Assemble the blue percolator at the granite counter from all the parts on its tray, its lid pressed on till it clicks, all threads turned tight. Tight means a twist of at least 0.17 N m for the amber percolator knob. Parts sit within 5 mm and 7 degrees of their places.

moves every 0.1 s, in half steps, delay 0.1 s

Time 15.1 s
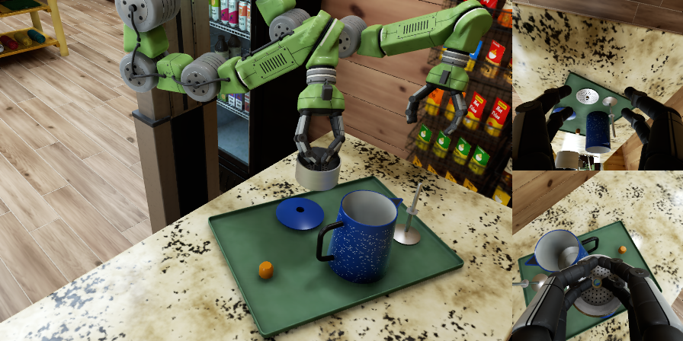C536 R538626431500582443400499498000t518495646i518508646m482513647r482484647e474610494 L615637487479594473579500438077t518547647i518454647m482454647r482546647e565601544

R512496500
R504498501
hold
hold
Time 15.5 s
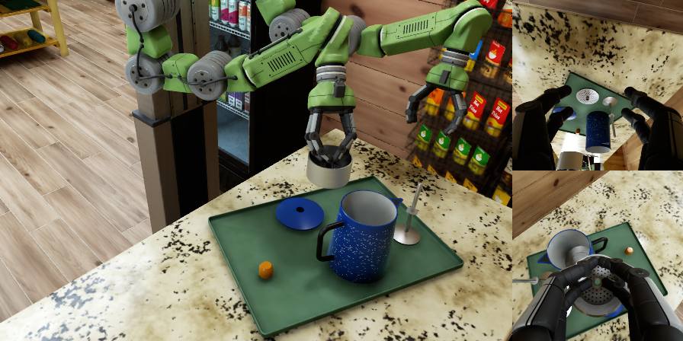C536 R542625431502582443400500496000t518495646i518508646m482513647r482484647e477609493 L614636487479594473579500438077t518547647i518454647m482454647r482546647e565601544

hold
Ri500497498
hold
hold
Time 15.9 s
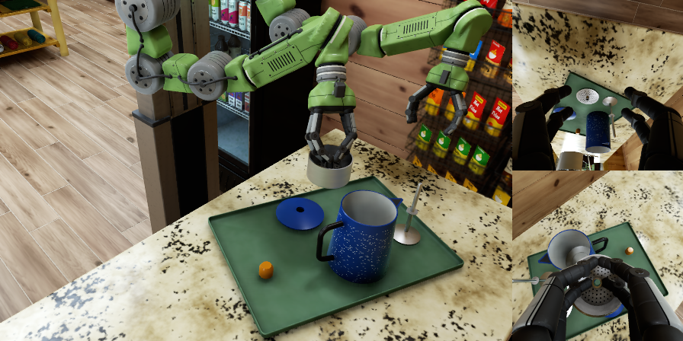C536 R542625431502582443400500496000t518495646i518508646m482513647r482484647e477609493 L614636487479594473579500438077t518547647i518454647m482454647r482546647e565601544

Ri500497499
hold
R502498502
R514498502
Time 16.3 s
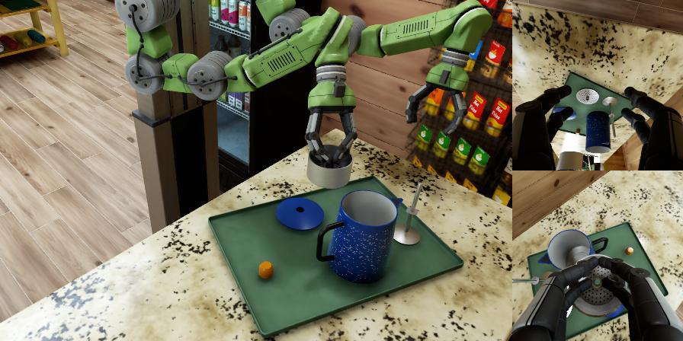C536 R542625431502582443400500496000t518495646i518508646m482513647r482484647e477609493 L614636487479594473579500438077t518547647i518454647m482454647r482546647e565601544

R536498501500496500500
R565498501500492500500
R587496502500488498500
R601496502500486498500
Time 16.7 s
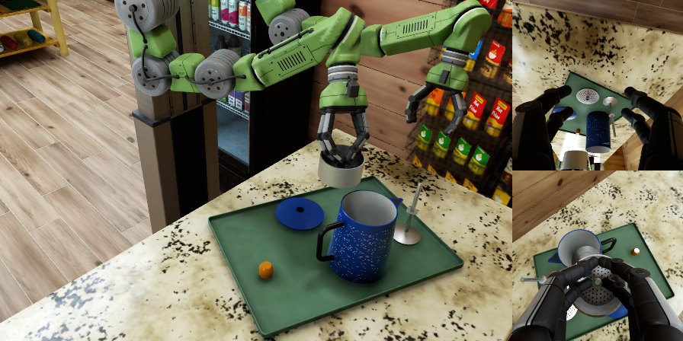C536 R551625431503582443400499493000t518495646i518508646m482513647r482484647e483607492 L614636487479594473579500438077t518547647i518454647m482454647r482546647e565601544

R607498503500484498500
R607498503500482498500
R603498501500484498500
R595500503500486498500i500496498
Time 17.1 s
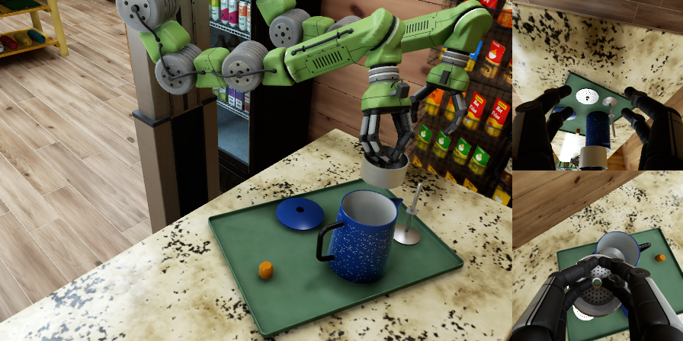C536 R574625432509582444402499482000t518495646i518508646m482513647r482484647e499600489 L615637487479594473579500438077t518547647i518454647m482454647r482546647e565601544

R577506503499488496500
R551512501499492496500i500496499
R528514500
R510510501
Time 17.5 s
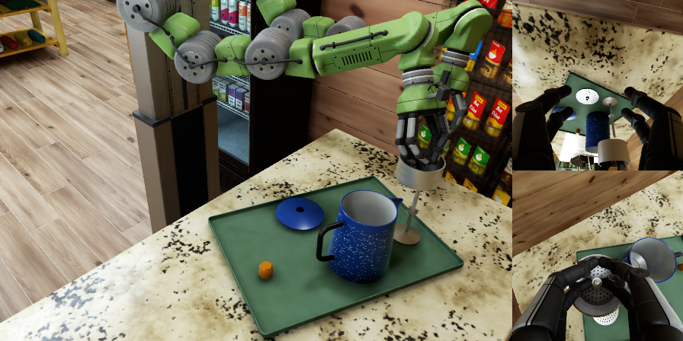C536 R592626432513582445403499475000t518495646i518508646m482513647r482484647e510592488 L615637487479594473579500438077t518547647i518454647m482454647r482546647e565601544

R500506502
hold
R496500501
hold
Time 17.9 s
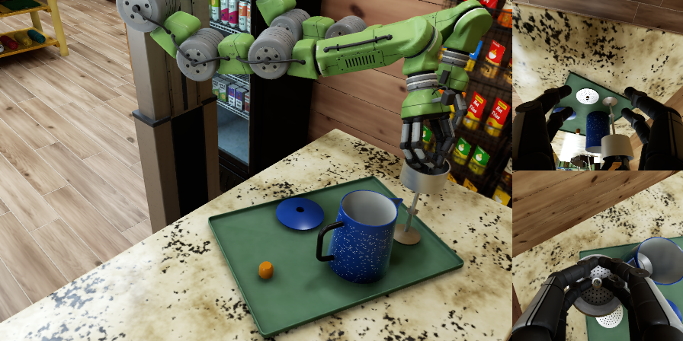C536 R594628432514582445403500475000t518495646i518508646m482513647r482484647e512592488 L614636487479594473579500438077t518547647i518454647m482454647r482546647e565601544

hold
hold
hold
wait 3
R492498501
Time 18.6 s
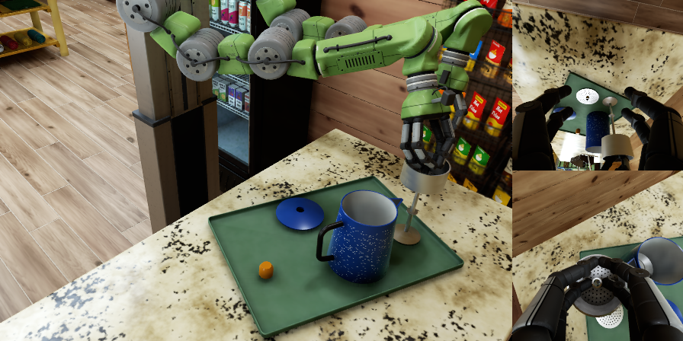C536 R594628432514582445403500475000t518495646i518508646m482513647r482484647e512592488 L615636487479594473579500438077t518547647i518454647m482454647r482546647e565601544

hold
R494498499
hold
hold
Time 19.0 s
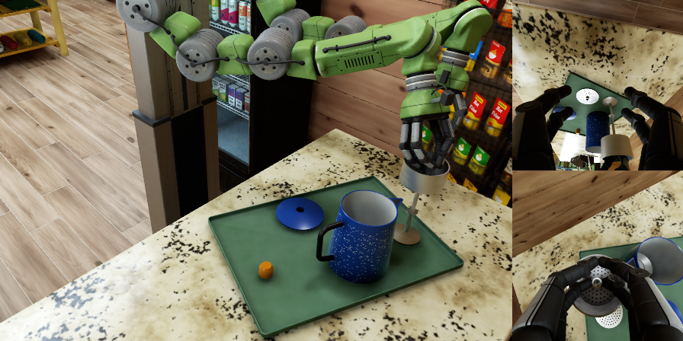C536 R594628432514582445403500475000t518495646i518508646m482513647r482484647e511592488 L615637487479594473579500438077t518547647i518454647m482454647r482546647e565601544

hold
R496504503
R499512504
R496520503
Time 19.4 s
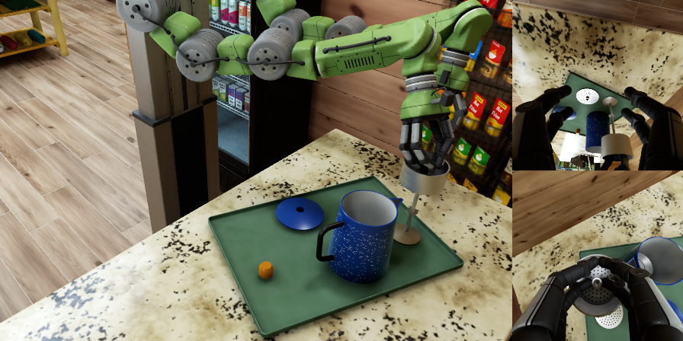C536 R594629432514582445403500475000t518495646i518508646m482513647r482484647e511592488 L615636487479594473579500438077t518547647i518454647m482454647r482546647e565601544

R496526501
R496538499
R496548501
R494556501
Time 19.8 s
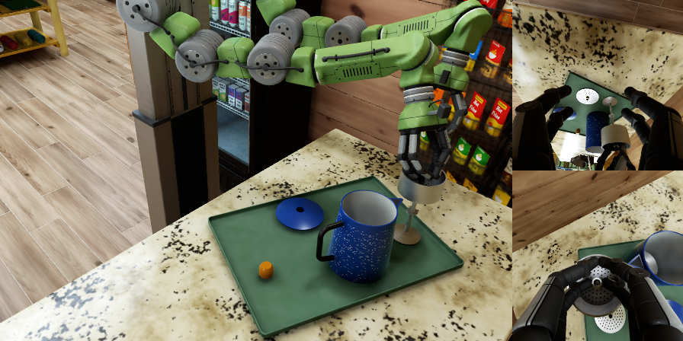C536 R594637432514582445403500475000t518495646i518508646m482513647r482484647e511595488 L615636487479594473579500438077t518547647i518454647m482454647r482546647e565601544

R494556501
R494544501
R496528501
R496516501
